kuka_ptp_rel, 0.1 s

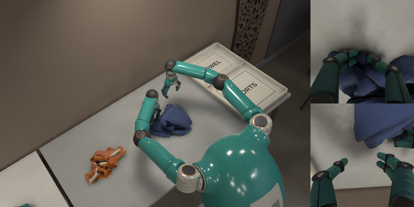R joints 119 36 -71 48 91 -97 -52, 658 -100 927, 1 0 -100, -1 100 0, 69, tips 0 -44 146, 12 43 146, -12 43 146. L joints 106 35 -68 63 -97 91 -22, 619 64 818, 0 0 -100, 30 -95 0, 20, tips 0 18 144, 12 -18 146, -12 -20 145. Torso joints 382. Base. Camera -383 630 2367, 55 -32 -77, -57 -82 -7

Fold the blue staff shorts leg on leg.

R: PTP_REL {A1 0.00, A2 0.04, A3 0.01, A4 0.11, A5 0.00, A6 0.00, A7 0.07}
R: GRIP(69.6)
L: PTP_REL {A1 -0.01, A2 0.04, A3 0.00, A4 0.09, A5 0.00, A6 0.00, A7 0.05}
L: GRIP(0.0)
L: SET_thumb({thumb_x 0.0, thumb_y -6.4, thumb_z -3.7})
L: SET_index({index_x 0.0, index_y 5.2, index_z -2.3})
L: SET_middle({middle_x 0.0, middle_y 5.4, middle_z -1.9})
